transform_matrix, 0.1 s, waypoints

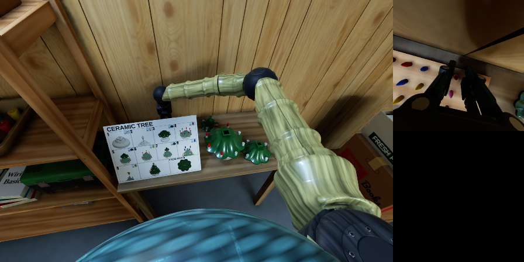R 917 -98 69, 24 -3 -97, -17 -99 -1, 24. Base. Head -19 49. Camera 123 -25 848, 62 -21 -76, -32 -95 0
matrix: 0.957 -0.165 0.240 0.917 -0.162 -0.986 -0.033 -0.098 0.242 -0.008 -0.970 0.069; gripper: 0.024
base: 0.000 0.000 0.000
head: -0.328 0.861

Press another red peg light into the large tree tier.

matrix: 0.957 -0.164 0.241 0.916 -0.160 -0.986 -0.035 -0.099 0.244 -0.005 -0.970 0.052
head: -0.325 0.860
